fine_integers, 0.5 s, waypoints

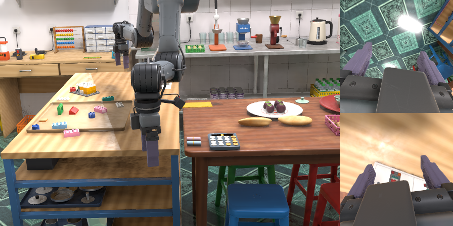R 153 -723 988, 1 0 -100, 36 -93 1, 94. L 203 736 1050, 0 0 -100, 0 -100 0, 94. Base. Camera 343 1828 1527, -17 -93 -31, -98 19 -3
15333,-72335,98801,30849,5703,101,9400,20326,73578,104987,31413,2,0,9400,0,0,0

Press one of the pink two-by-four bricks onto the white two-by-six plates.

21925,-53408,97209,30497,7489,-32,6800,20319,73662,105079,31417,2,1,9400,3,4,-2
